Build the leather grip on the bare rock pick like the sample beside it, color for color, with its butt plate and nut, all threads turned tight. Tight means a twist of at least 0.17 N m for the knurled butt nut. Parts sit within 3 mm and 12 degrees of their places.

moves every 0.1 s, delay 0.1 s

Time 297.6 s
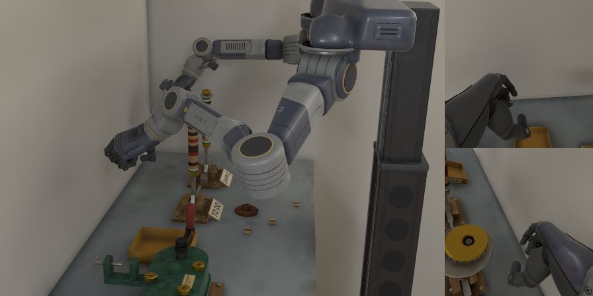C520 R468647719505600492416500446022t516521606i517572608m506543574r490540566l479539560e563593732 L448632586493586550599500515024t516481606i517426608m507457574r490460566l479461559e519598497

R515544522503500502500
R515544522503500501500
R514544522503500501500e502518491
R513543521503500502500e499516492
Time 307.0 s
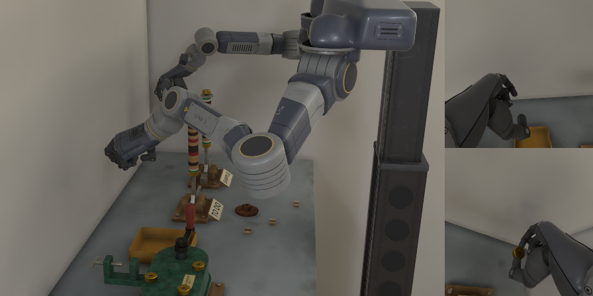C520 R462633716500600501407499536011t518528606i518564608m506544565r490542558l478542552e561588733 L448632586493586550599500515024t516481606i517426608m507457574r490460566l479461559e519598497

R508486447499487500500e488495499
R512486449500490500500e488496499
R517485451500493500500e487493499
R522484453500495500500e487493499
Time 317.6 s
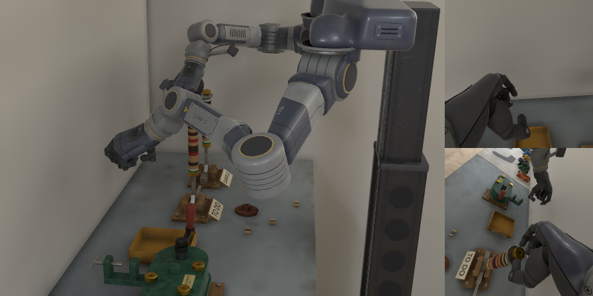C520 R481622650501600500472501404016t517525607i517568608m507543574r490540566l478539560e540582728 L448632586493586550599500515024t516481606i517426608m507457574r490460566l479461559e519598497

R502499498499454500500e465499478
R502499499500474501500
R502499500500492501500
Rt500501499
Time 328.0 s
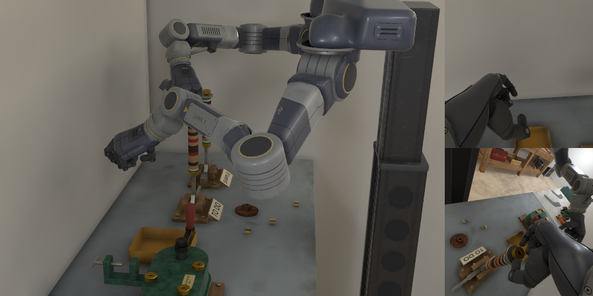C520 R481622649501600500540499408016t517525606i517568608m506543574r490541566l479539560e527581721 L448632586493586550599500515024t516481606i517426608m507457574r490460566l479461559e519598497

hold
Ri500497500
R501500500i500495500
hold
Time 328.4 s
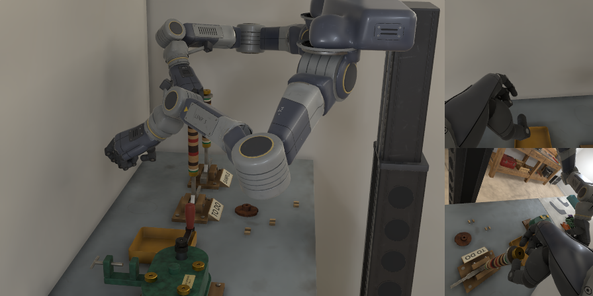C520 R481622649501600500544499410015t517525606i517567608m506543574r490541566l479539560e524581719 L448632586493586550599500515024t516481606i517426608m507457574r490460566l479461559e519598497

Ri501495500
Ri501495500
Rt500501500i500499500
Rt500504499i500498498m500500499r500500499l500500499
Rt500506498i501496497m500500497r500500497l501500497
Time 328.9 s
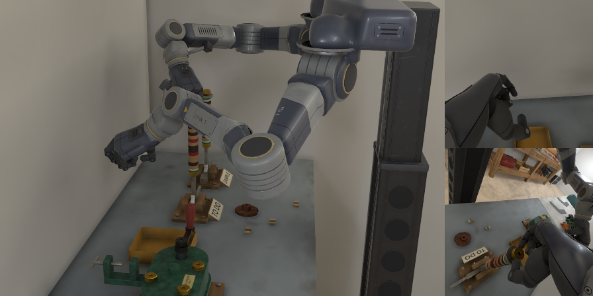C520 R481622649501600500544500410012t518526607i518563608m506543574r490541566l478539559e524581719 L448632586493586550599500515024t516481606i517426608m507457574r490460566l479461559e519598497

R501500500500502500500t500506498i501495497
R501500500500519500500m500500497r500500497l501501497
R501500500500540500500m500500497r500500497l501500497e531502521
R501500501500549501500m500500497l500500498
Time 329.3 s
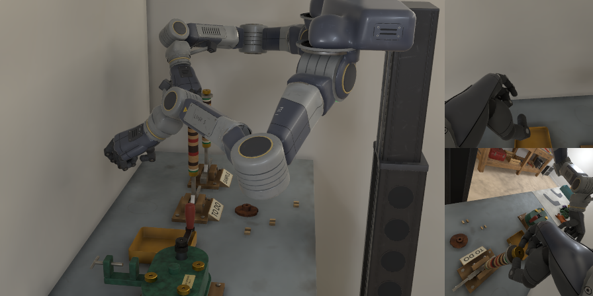C520 R481622650501600500515500401010t518528606i518563607m507543570r490540562l479540556e531581724 L447632586493586550599500515024t516481606i517426608m507457574r490460566l479461559e519598497

R502500501501550501500m500500497r500500497l500500498e535490520
R501500500500548500500
R501500500500545500500m500500497r500501497l500501498e521477511
R502500500500542500500
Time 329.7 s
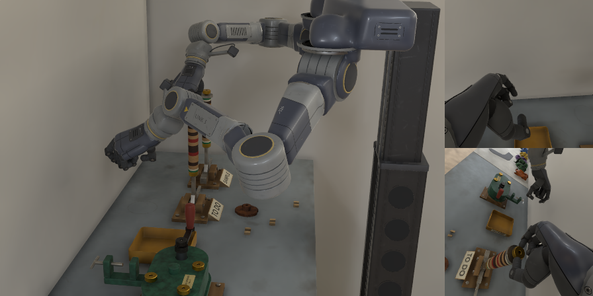C520 R481622650501600500446501416010t517528607i518564607m507543567r490541559l479540553e544575731 L448632586492586550599500515024t516481606i517426608m507457574r490460566l479461559e518599497

R502500500500539500500m500500497l500501498e504482502
R502500500500538500500m500501498r499501498
R502500500501539500500
R502500499501540500500
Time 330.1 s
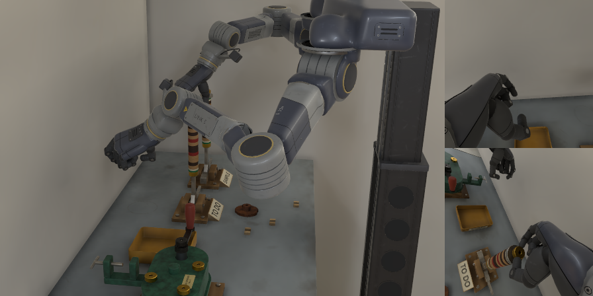C520 R481622650501600499411501454010t517529606i518564607m507544564r490542556l478541551e545569731 L448632586493586550599500515024t516481606i517426608m507457574r490460566l479461559e518598497

R502500499501543500500
R502500499501547500500
R502500499501550500500e446496463
R502500499501551500500e448495458
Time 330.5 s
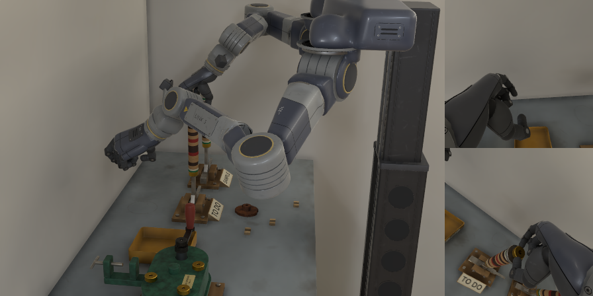C520 R482622651501600499404501528011t517529606i518564607m507544564r490542556l478541551e525566720 L448632586493586550599500515024t516481606i517426608m507457574r490460566l479461559e519598497

R502500499502543500500e459487461
R502499499502524500500
hold
hold
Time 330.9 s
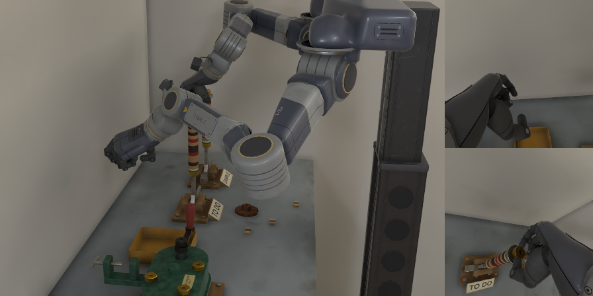C520 R482622650500600500423500564011t517529606i518564608m507544564r490542556l478541551e514563710 L448632586493586550599500515024t516481606i517426608m507457574r490460566l479461559e519598497

Rt501502499i501494498m500501499r500501500l500501500
Rt500501499i500498499
Rt500499500i500501500m500499500r500499500l500499500
Rt500498500i500502500m500499501r500499500l500499500
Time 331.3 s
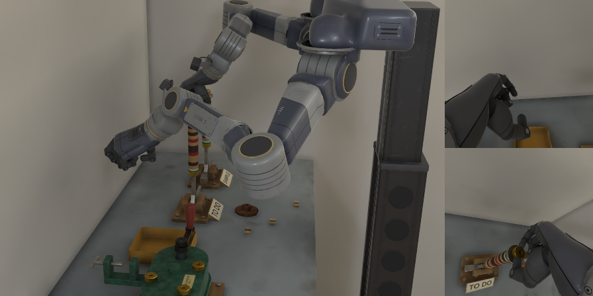C520 R482622650500600500423500563012t517529606i517565608m507545563r490542556l478541551e514563710 L448632586493586550599500515024t516481606i517426608m507457574r490460566l479461559e519598497

R501500500t500496500i500503500
hold
R501500501500499500500
R500500501500483500500m500499504r500499502l501499502e514495515
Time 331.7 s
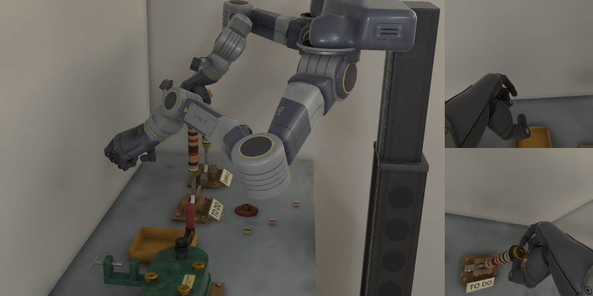C520 R482622650501600500422500563017t517525606i517568608m507544564r490541556l478541551e514563710 L448632586493586550599500515024t516481606i517426608m507457574r490460566l479461559e519598497

R500500500499462500500m500500506r500499506l501499505
R501499501499451500500m500500506r500499505e548499541
R501498502500449500500m500500506
R501498501500453501500r500500502l500500502e547499528
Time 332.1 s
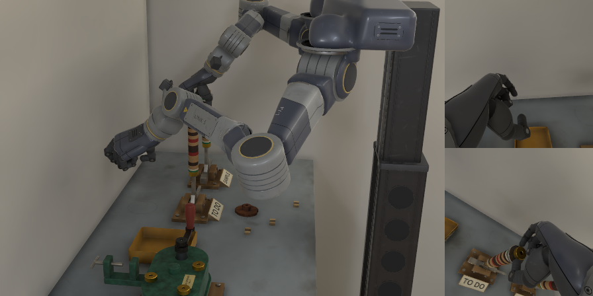C520 R482622650502600501400502503016t517525606i517568608m507544571r490540562l478540556e531562724 L448632586493586550599500515024t516481606i517426608m507457574r490460566l479461559e519598497

R500499499499457501500m500500503r500500502e539493519
R499500499499460500500r500500502l500500502
R499499499499463500500r500500502
R500498500498465501500r500500502l501500502
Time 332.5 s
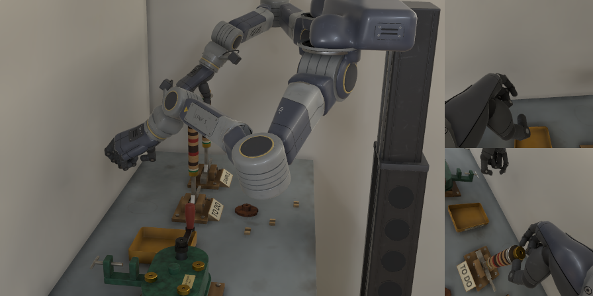C520 R481622650501600501417502445016t517525606i517568608m507544574r490540564l478539558e544562730 L448632586493586550599500515024t516481606i517426608m507457574r490460566l479461559e519598497

R500499500499464501500r500500502e503529503 Le499500501
R500499500500460501500e492547498
R501500499500457500500
R502500498500454500500
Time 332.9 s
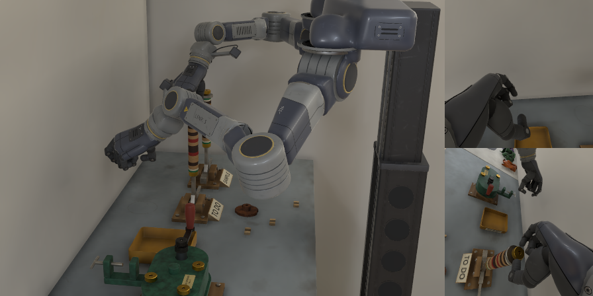C520 R481622650501600500454500411016t517525606i517568608m507544574r490540566l479539559e544573731 L448632586493586550599500515024t516481606i517426608m507457574r490460566l479461559e519598497

R502500498500451500500
R502500498500449500500e461506477
R502499498500451500500
R501498499500468500500
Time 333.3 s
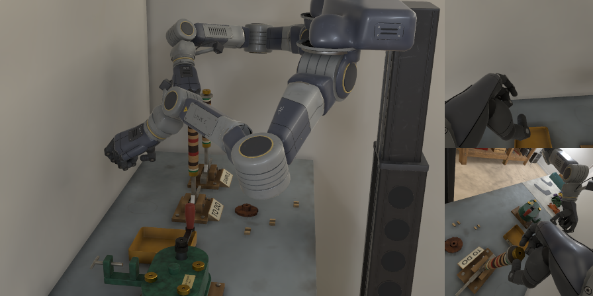C520 R481622649501600500526500403016t517525606i517568608m507544574r490540566l479539559e531581724 L448632586493586550599500515024t516481606i517426608m507457574r490460566l479461559e519598497

R501500500500488500500
R502500501t500501500
Rt500503500i500497500
Rt500505500i500495500
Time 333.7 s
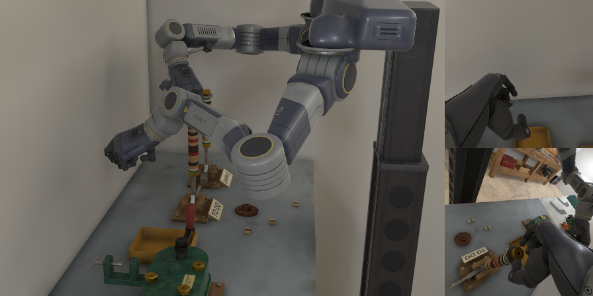C520 R481622649501600500544499410016t517525606i517568608m507544574r490540566l479539559e524582719 L448632586493586550599500515024t516481606i517426608m507457574r490460566l479461559e519598497

Rt501500500i500495500
Rt501499500i501495500
Rt500500499i500499499
Rt500504499i500498499m500500499r500500499l500500499
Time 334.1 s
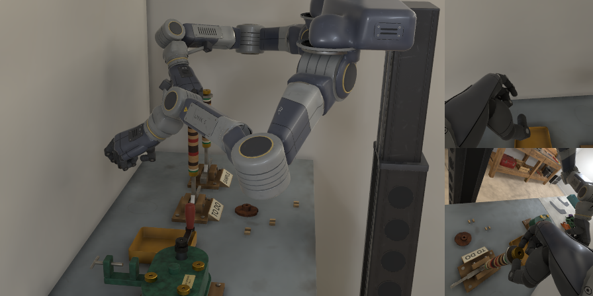C520 R481622649501600500544500410013t517525607i518563608m507544574r490540566l479539559e524581719 L448632586493586550599500515024t516481606i517426608m507457574r490460566l479461559e519598497

Rt500506498i500496498m500500497r500500497l500500497
Rt501507498i501495498
R501499500500502500500m500500497r500500497l501500497
R501500500500519500500i501493497m500500497r500500497e514498511
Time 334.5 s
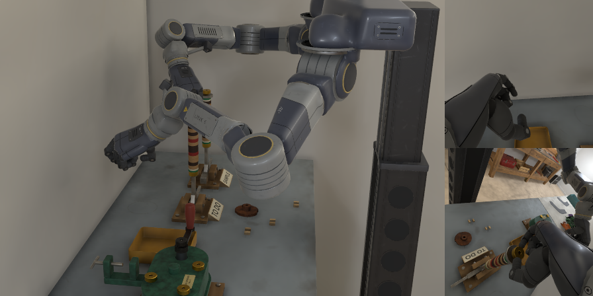C520 R481622649501600500543500410011t517528606i518563608m507544571r490540563l479539557e524581719 L448632586493586550599500515024t516481606i517426608m507457574r490460566l479461559e519598497

R501500500500539501500t500506498m500500497l501501498
R502500501500549501500m500500497r500500497l500500498e537497523
R502500501500551500500
R502500500500548500500m500500497r500501497l500500498
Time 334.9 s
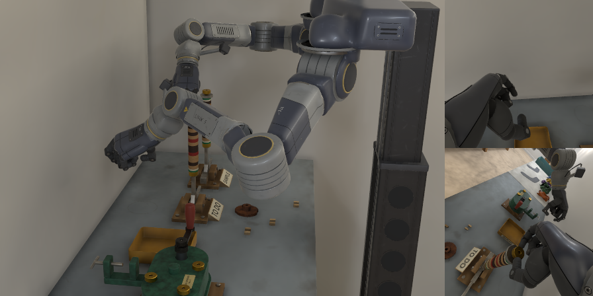C520 R481622650501600500477500403010t516529607i518563608m507544567r490540559l479540554e539579728 L448632587493586550599500515024t516481606i517426608m507457574r490460566l479461559e519598497

R501500500500545500500e523477512
R502500500500542500500m500500497l500501498
R502500500500539500500e503482501
R502500500501538500500m500501498r500501499l500501499
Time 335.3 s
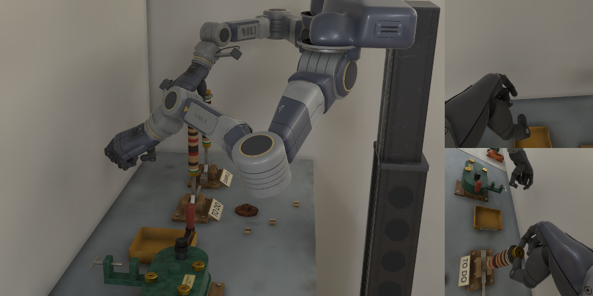C520 R481622650501600500424501436010t516529607i518564608m507544564r490541557l478541552e546570732 L448632586493586550599500515024t516481606i517426608m507457574r490460566l479461559e519598497

R502500500501539500500
R502500499501540500500
R502500499501543500500r499501499l500501499
R502500499501547500500
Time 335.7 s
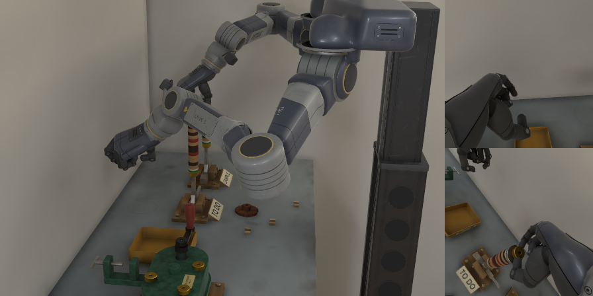C520 R481622650501600500402501483011t516529607i518564608m507545563r490542557l478541551e540567729 L448632586493586550599500515024t516481606i517426608m507457574r490460566l479461559e518598497

R502500499501550501500
R502501499501551500500e448496458
R502500499501543500500t501503498i501495498e460485461
R502500499502524500500t500501500i500499500
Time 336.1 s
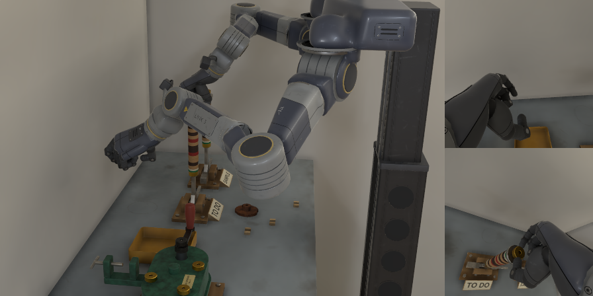C520 R482622650500600499419501558011t516529607i518564608m507545563r490542556l478542551e516563712 L448632586493586550599500515024t516481606i517426608m507457574r490460566l479461559e519598497

Rt500499500i500501500
Rt500497500i500502500
Rt500495501i500503500
Rt500497500
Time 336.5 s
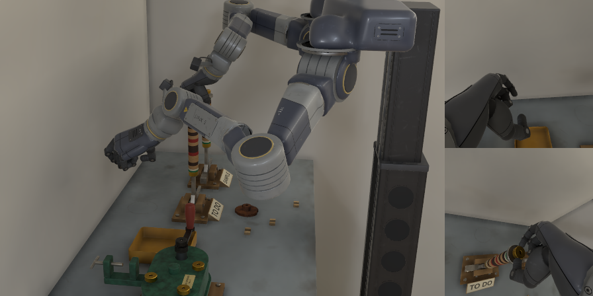C520 R482622650500600500423500564015t516526607i517567608m507545563r490542556l478542551e514563710 L448632586493586550599500515024t516481606i517426608m507457574r490460566l479461559e519598497

R501499500t500499500i499502500m500500501r500500501l500500501
Rt501501499m500499505r500498503l500499501
R501499500500492500500m500500506r500498506l501498505
R500500501500472500500m500500506r500499504l501498506e523495523
R500500502499456500500m500500506r500500503l500499504
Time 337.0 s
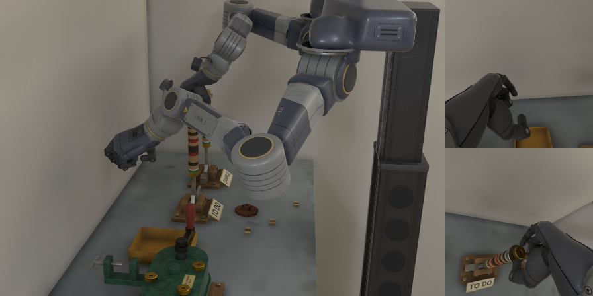C520 R482622650501600500416501555016t516525606i517569608m507544568r490540560l478540554e518562714 L448632586493586550599500515024t516481606i517426608m507457574r490460566l479461559e519598497

R501499502499450500500m500499505r500500502l500500503e552498541
R501499501499450500500r500500502
R501499500500455501500r500500502e543495523
R500499499499459501500r500500502l501500501
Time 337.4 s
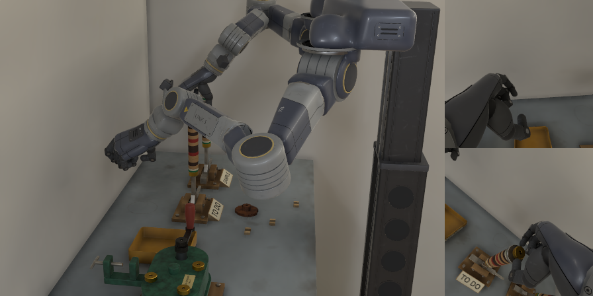C520 R482622650502600500401502486016t517525606i517569608m507543574r490540563l478540558e538561728 L448632587493586550599500515024t516481606i517426608m507457574r490460566l479461559e519598497

R500499499499461500500r500500502
R499499499499463501500r500500502
R500499499499465501500l500499501
R500499499499463500500e496538501
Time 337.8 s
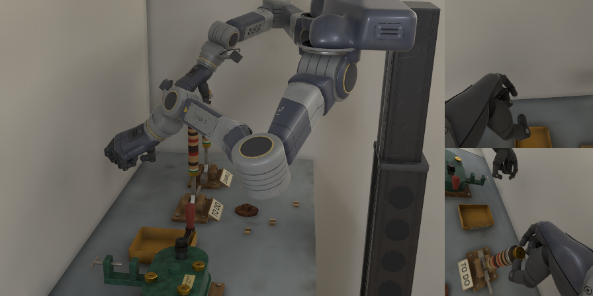C520 R481622650501600501421501439016t517525606i517569608m507543574r490540565l479540559e545562731 L448632586493586550599500515024t516481606i517426608m507457574r490460566l479461559e519598497

R501500499499459500500e489549496
R501500499500455500500
R501500499500452500500
R502500498500450500500e464510480
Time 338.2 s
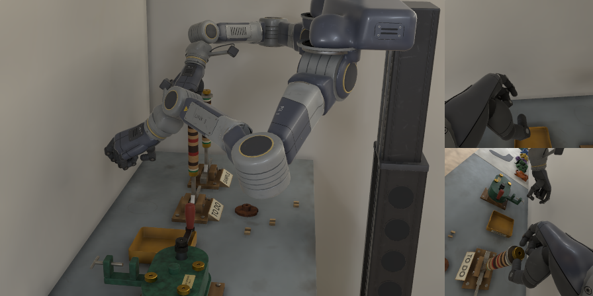C520 R481622650501600500478500402016t517525606i517569608m507543574r490540566l478539560e537581727 L448632587493586550599500515024t516481606i517426608m507457574r490460566l479461559e519598497

R502499498500449501500
R502499499500458501500e467498478
R502499499500478500500
hold
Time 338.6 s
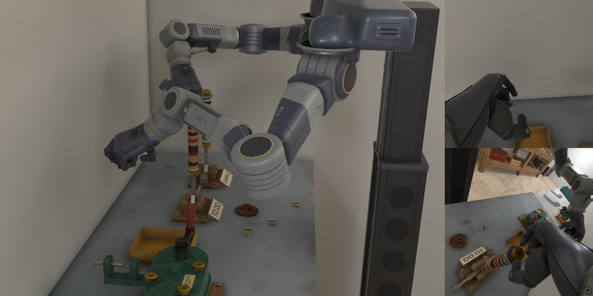C520 R481622649501600500539499408016t517525606i517569608m507543574r490540566l478539560e526581720 L447632586493586550599500515024t516481606i517426608m507457574r490460566l479461559e519598497

hold
Ri501494500
R501500500
Ri501494500
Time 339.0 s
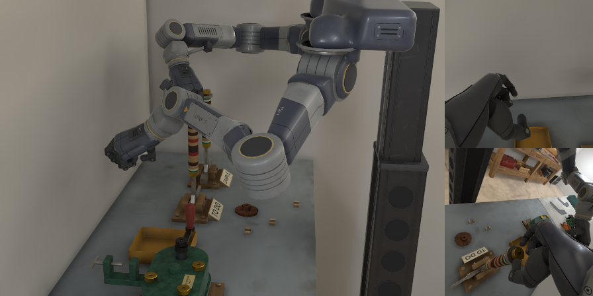C520 R481622649501600500544499410014t517525606i517566608m507543574r490540566l478539560e524581719 L448632586493586550599500515024t516481606i517426608m507457574r490460566l479461559e519598497

Ri501494500
Rt500502500i500498499
Rt500504499i500497498m500500499r500500498l501500499
Rt501507498i501495497m500500497r500500497l501500497
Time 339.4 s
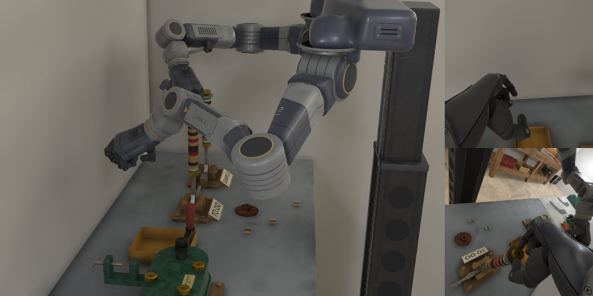C520 R481622649501600500544500410012t517526607i518562608m507543574r490540566l478539560e524581719 L448632586493586550599500515024t516481606i517426608m507457574r490460566l479461559e519598497

Ri501494497
R501500500500510500500m500500497r500500497l501500497
R501500500500530500500m500500497r500500497e523502516
R501500501500545501500m500500497l501501498
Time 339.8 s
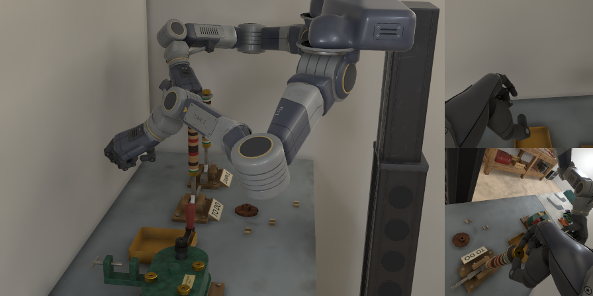C520 R481622649501600500532500405010t517528607i518563608m507543570r490540562l479539556e525581720 L447632586493586550599500515024t516481606i517426608m507457574r490460566l479461559e519598497

R502500501500550501500m500500497r500500497l500500498e536494521
R502500501500550500500
R501500500500546500500m500500497r500501497l500500498e525480513
R501500500500543500500
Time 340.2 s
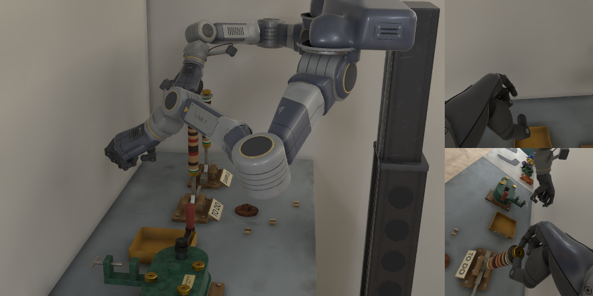C520 R481622650501600500453500412010t517528607i518563608m507543566r490540559l479539553e543576731 L448632586493586550599500515024t516481606i517426608m507457574r490460566l479461559e519598497

R502500500500541500500
R502500500501539500500m500501498r500501498l500501499e498484499
R502501500501538500500
R502501499501539500500
